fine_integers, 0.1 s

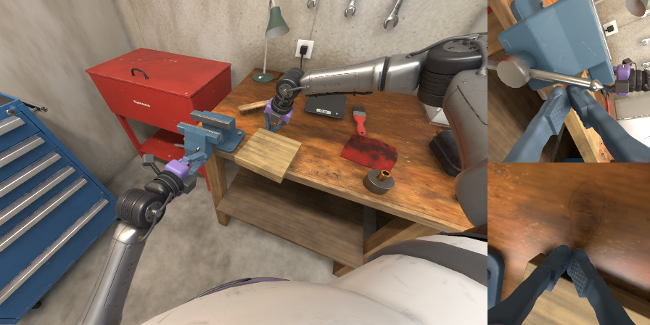R 609 -328 32, 29 5 -96, -69 -68 -24, 0. L 502 -44 83, 68 -69 -24, 5 -29 96, 0. Camera 114 -28 474, 62 -24 -74, -36 -93 0
60911,-32825,3161,-27175,11670,-3763,0,50213,-4434,8252,17792,5646,6682,0

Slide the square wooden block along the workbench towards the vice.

60546,-31831,3261,-27177,11647,-3720,5,50208,-4418,8252,17789,5645,6683,3
